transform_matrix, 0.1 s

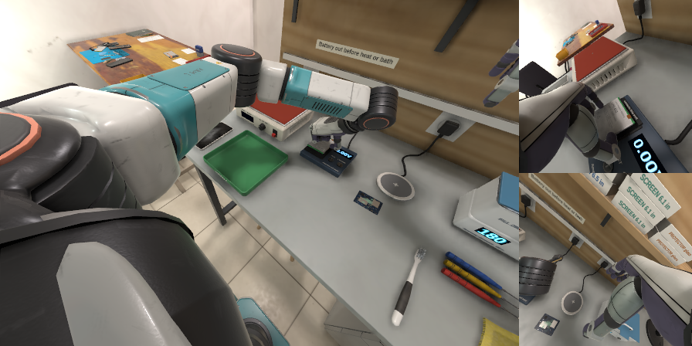R 558 -19 327, 0 0 -100, 100 0 0, 93, tips 15 -10 122, 21 103 119, 4 105 123, -13 105 119, -28 101 98. L 592 213 44, 14 -1 -99, 0 -100 1, 27, tips 15 -14 109, 16 -81 109, 7 -32 71, -8 -28 65, -16 -30 57. Camera 115 53 444, 45 44 -78, 70 -72 0
right matrix: 0.001 1.000 -0.001 0.558 1.000 -0.001 0.000 -0.019 0.000 -0.001 -1.000 0.327; gripper: 0.093; thumb: 0.015 -0.010 0.122; index: 0.021 0.103 0.119; middle: 0.004 0.105 0.123; ring: -0.013 0.105 0.119; little: -0.028 0.101 0.098
left matrix: 0.990 -0.002 0.143 0.592 -0.001 -1.000 -0.008 0.213 0.143 0.007 -0.990 0.044; gripper: 0.027; thumb: 0.015 -0.014 0.109; index: 0.016 -0.081 0.109; middle: 0.007 -0.032 0.071; ring: -0.008 -0.028 0.065; little: -0.016 -0.030 0.057

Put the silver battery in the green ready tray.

right matrix: 0.000 1.000 -0.001 0.558 1.000 0.000 0.000 -0.019 0.000 -0.001 -1.000 0.327
left matrix: 0.990 -0.001 0.143 0.583 0.000 -1.000 -0.007 0.219 0.143 0.007 -0.990 0.065; gripper: 0.012; thumb: 0.016 -0.026 0.106; index: 0.017 -0.068 0.106; middle: 0.007 -0.033 0.069; ring: -0.009 -0.029 0.063; little: -0.015 -0.031 0.058
